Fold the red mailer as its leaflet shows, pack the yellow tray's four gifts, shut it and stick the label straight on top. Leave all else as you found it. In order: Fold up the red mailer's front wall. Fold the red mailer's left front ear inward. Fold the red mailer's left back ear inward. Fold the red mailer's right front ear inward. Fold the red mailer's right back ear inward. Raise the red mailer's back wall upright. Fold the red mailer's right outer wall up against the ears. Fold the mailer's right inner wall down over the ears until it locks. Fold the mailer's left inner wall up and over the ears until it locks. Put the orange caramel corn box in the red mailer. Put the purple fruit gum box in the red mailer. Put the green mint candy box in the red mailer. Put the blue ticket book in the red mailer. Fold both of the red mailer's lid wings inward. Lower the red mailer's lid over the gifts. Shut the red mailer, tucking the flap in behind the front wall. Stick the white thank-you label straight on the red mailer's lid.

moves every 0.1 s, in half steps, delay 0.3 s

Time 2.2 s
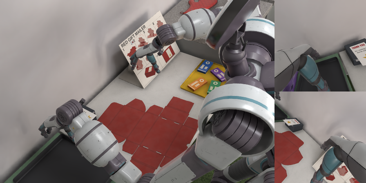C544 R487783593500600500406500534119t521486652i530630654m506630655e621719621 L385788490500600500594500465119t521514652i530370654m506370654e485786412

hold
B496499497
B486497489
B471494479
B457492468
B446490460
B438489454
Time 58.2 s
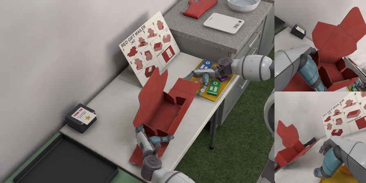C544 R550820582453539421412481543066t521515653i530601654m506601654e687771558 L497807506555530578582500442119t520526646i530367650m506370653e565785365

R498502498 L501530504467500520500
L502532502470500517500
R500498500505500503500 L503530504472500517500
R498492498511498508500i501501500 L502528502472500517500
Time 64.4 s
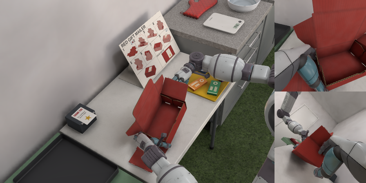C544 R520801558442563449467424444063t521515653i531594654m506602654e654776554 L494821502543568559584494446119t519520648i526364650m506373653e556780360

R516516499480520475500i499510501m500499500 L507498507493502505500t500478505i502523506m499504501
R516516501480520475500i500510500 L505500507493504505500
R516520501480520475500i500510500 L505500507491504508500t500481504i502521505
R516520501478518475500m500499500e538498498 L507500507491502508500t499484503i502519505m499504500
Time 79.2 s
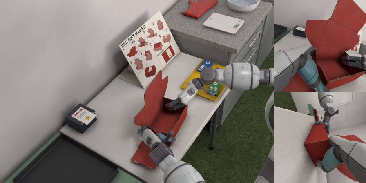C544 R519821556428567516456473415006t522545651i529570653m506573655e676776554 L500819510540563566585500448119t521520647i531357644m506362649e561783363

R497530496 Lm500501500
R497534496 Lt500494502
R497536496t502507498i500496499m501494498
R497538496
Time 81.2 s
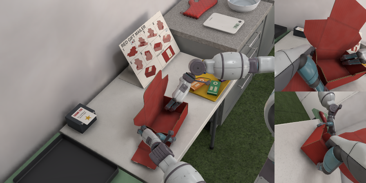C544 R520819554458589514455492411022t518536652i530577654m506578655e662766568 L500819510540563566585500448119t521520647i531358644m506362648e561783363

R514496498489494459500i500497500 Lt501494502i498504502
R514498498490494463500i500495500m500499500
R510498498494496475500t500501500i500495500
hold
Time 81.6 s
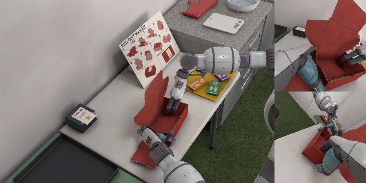C544 R524818553482598505458497409036t521531653i530589654m506585654e651761572 L500819510541563566585500448119t521520647i531358644m506362648e561783363

R502502500i500497500m500499500
Ri500497500
hold
hold
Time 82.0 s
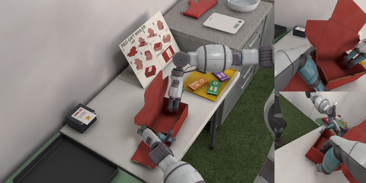C544 R526818553500600500460500408032t521532653i530585655m506584654e643758573 L500819511541563566585500447119t522521647i529358644m506362648e561783363

hold
R502504500i501497500
hold
hold
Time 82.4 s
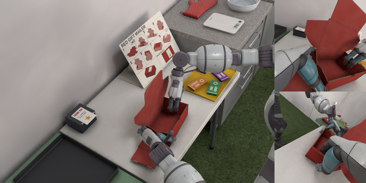C544 R526818553500600500460500408031t521532653i530584655m506584654e643758573 L500819510540563566585500447119t522521647i529358644m506362648e561783363

hold
R502510502500502500500t500502500i500497499m500498500 Lt501495502i500503501
R504518501500504500500t500505500i499498499m500495500 Lt500498501i500501501
R506520499m500495500 Lt500501500i500499500m500499500
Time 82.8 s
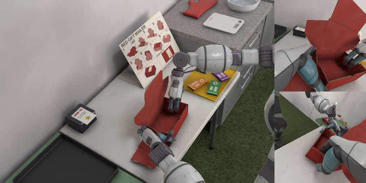C544 R527818553500600500460500408031t521532653i530583655m506584654e643758573 L500819510540563566585500447119t522521647i529358644m506362648e561783363

R502512500t500504500i499500500m500495500 L499500496t500501499i500499499m500499499
Rt500504500i500501500m500501500 L488496478502500502500i500500499m500498499
Rt500504500m500501500 L476490453505502503500t496500499i500499498m500498498
Rt500500499m500499500 L461486425507504505500t499502498i500497497m500496497
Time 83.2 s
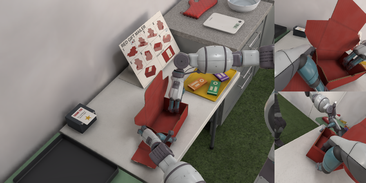C544 R527821553500600500458500409023t521536653i530581654m506579655e644759572 L500819510540563566585500448119t522522647i529356644m506362648e561783363

Rt501512496i500491498m500493498 L454484406507506505500t500509496i500492494m500491494
R500506498t503525491i500483495m500488496 L450486395507506507500t501511495i500491494m500491494
R500508500t504534486i500478492m501486494 L452488392509504507500t499508496i500494497m500493496
Rt503526489 L458492391509504505500t500505497
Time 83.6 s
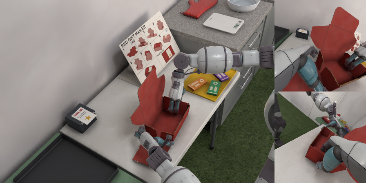C544 R527821553500600500458500409022t522539653i530582654m506580655e644759572 L496817503540563567584503447119t520523645i529355641m506359646e558779355

Ri499483494m501490496 L460494393509506505500i500501501
Ri499482494m500490496 L461492399509506505500i500502502m500499500
Rt503523490i499482493m500489496 L463496409509506505500i500502502
Rt503524490i500481493m500488496 L469496424507504505500i500502502
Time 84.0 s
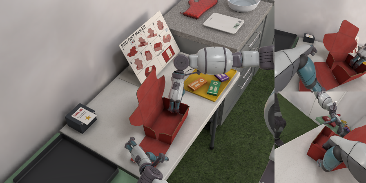C544 R527822553500600500458500409003t522550650i530574652m506573653e644760571 L486815481539561569582510444119t520534640i530346636m506350640e554768339

L476496441505502503500
Rt503526489i500481492m501488495 L489498467
L496500488
hold
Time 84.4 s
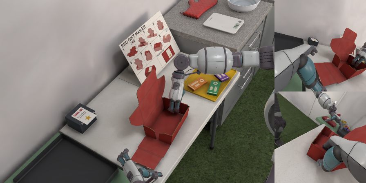C544 R527822553500600500458500409003t522549650i530573653m506572654e644760571 L478813461539558571580518442119t521536639i529349639m506349640e561767333

hold
hold
hold
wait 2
Li500501501
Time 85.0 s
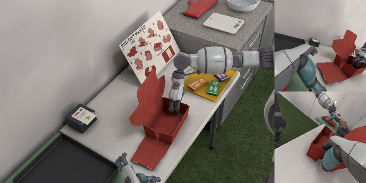C544 R527822553500600500458500409003t522549651i531573653m507571654e644760571 L477813459539558572580518442119t521536639i529349639m506349640e561767333

Lt501495504i500505506m500503503
Lt502488508i500516511m500510507
Lt500483510i501516511m500511509
Lt499483508i501515508m500516510
Lt501489505m500513507
Li500504502
Lt500498501
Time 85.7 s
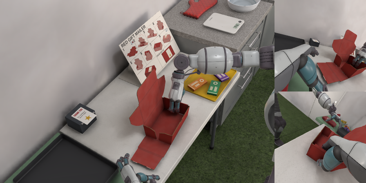C544 R527822553500600500458500409003t522549651i531573653m507571654e644760572 L477813459539558571580518442119t522525647i530362649m506357647e561767333

hold
hold
R506502501487502506500 L497502505500504500500t500495501i500502500m500502500
R513504504476506512500t503525489i498481492m500488494 L491504508500506500500t500491501i500505501m500506500
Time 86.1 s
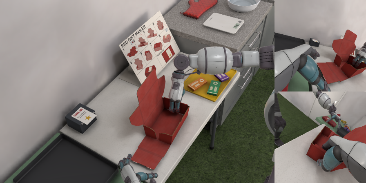C544 R527822553500600500458500409003t522549651i531573653m507571654e644760572 L477813459539558571580518442119t522514652i530369653m506370654e561767333

R519504507468508515500 L487506510500506500500t500489501i500507501m500509500
R517504507466508518500 L487506510500506500500t500490500i500509500m500510500
R517506505466508518500 L487506508500506500500t500490500i500510500m500510500
R515506506466508518500 L487506508500506500500t499490500i500510500m500510501
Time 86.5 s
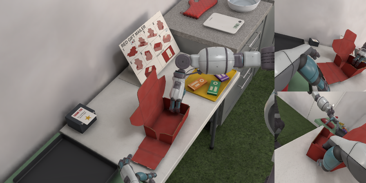C544 R528822553496600492457491410003t522549650i530573653m507572654e647761571 L477813459541558571578518440115t522508653i530373654m506373654e560767334

R515506506466508518500 L487508508500506498500t499489500i500510500m500511500
R515506504468506515500 L487506508500506498500t500493500i500510500m500511500
R511504502479504509500 L487506508500508500500t500495500i500506500m500505500
R504502501t503524490i501479491 L490506512500506500500t500497500i500506500m500505500
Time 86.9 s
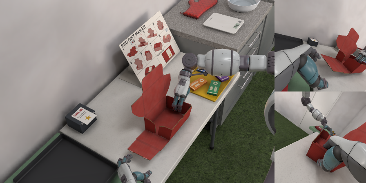C544 R531822553483594471455467417002t522550650i529573653m506572654e654766567 L474815461544558569576518437089t522495653i530385654m506386654e556768338

L506510525500504500500t500501500i500501500m500501500
R500502498 L525514540t501491500i500507500m500504500
R499500494509500494500 L539516552t500499500i500502500m500501500
R497498492522500486500 L535514551t500497500i500503500m500502500
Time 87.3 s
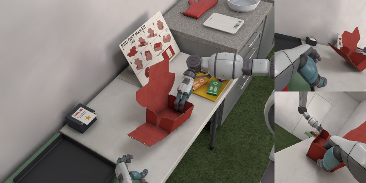C544 R533822553475588458456452425002t522550650i530573653m506572654e656769563 L472816463547557567573517434071t521487653i530395654m506395654e553769342

R494498489530500483500 L524508533t500502500i500499500
R492500489530500483500 Lt500501500
R492502489528500483500t503523491m500486493
R492502489528500483500
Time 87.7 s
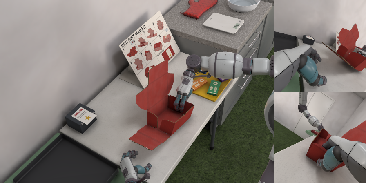C544 R532822553479591465454459422002t522550650i532573653m506572654e656768565 L478819472548557566572517433065t522484653i530399654m506398654e554772346

R492504489530500483500e479476522
R492504489530500483500 L498500500502502502500
R492506491528500483500 L494502499508506511500
R494508489524500484500t503526489i498482492m501488494 L491504497516512522500
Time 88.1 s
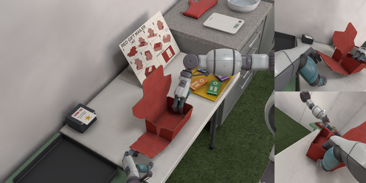C544 R531822551492599486450484415003t522548651i532572653m506571654e654763570 L479819473548557567573517433065t522485653i530399654m506399654e555773347

R494510491524500484500 L492496501519516529500
R494510491524500484500 L497486507521518531500
R494512491526500486500 L500476512519518531500e501516532
R494512491524500486500 L503470518519518531500e497512531
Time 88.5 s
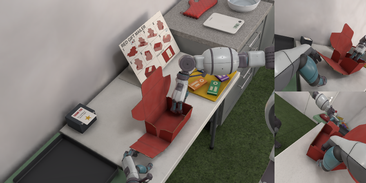C544 R531822550501600503449503414003t522547652i531571652m506570653e650760572 L478819473546557568568526432065t522485653i530399654m506399654e556775350

R495512493515500491500t503529488i498484493m501490495 L504462524519516531500e495510531
R497512496505500495500 L509460531519518531500
L514460538517518532500
L515462540515516530500
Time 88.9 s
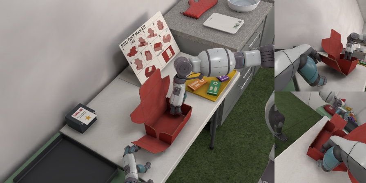C544 R530822550511597520450523416003t522546652i531570652m506569652e643758573 L478815475542557570552549430065t522485653i530399654m506399654e558779357

L508476527511510520500
hold
L498500500
hold
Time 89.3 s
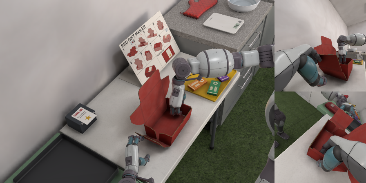C544 R530822549513597522451525417004t522545652i529569652m506569652e642758573 L481807482538557573531567432065t522485653i530399654m506399654e557781364

Li500499501
hold
hold
L496500503
